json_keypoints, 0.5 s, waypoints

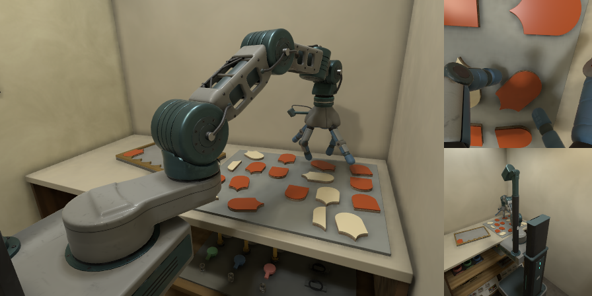R 675 -272 58, -1 1 -100, 77 -64 -2, 66, tips 0 -42 157, 124 0 138, 0 43 157, -124 0 138. Base. Camera -201 -356 379, 84 43 -33, 44 -90 -5
{"arm": {"points": [676.8, -272.9, 177.7, 642.1, -244.3, 58.5, 708.3, -299.0, 57.0], "thumb": [0.0, -42.2, 157.2], "index": [123.7, 0.0, 138.5], "middle": [0.0, 42.8, 157.3], "ring": [-124.1, 0.0, 138.1]}, "base": [0.0, 0.0, 0.000]}

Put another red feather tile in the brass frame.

{"arm": {"points": [679.7, -287.1, 169.0, 645.5, -259.4, 49.3, 712.0, -313.9, 48.6], "index": [123.4, 0.0, 139.1], "middle": [0.0, 42.9, 157.1], "ring": [-122.9, 0.0, 139.1]}, "base": [0.1, 0.0, 0.000]}
